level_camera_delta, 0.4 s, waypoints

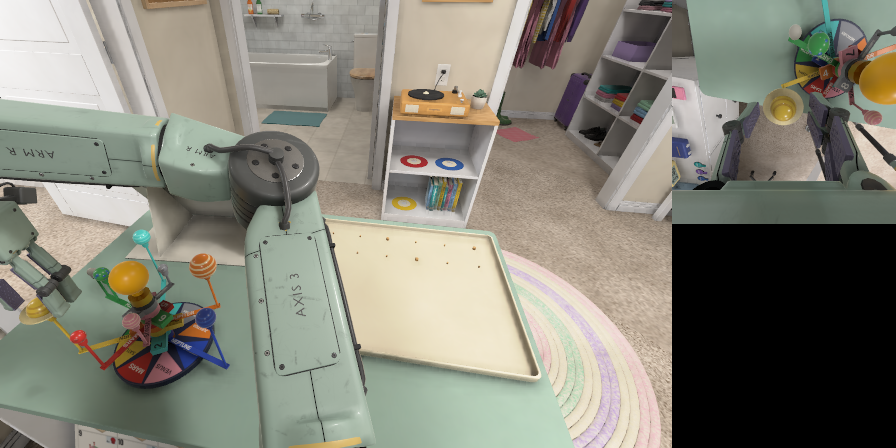R -424 349 284, 0 100 0, 100 0 2, 62. Base. Camera 531, 0 61 79, 100 0 0

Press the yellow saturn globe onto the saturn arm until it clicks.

R537444513501501500528 B500500500
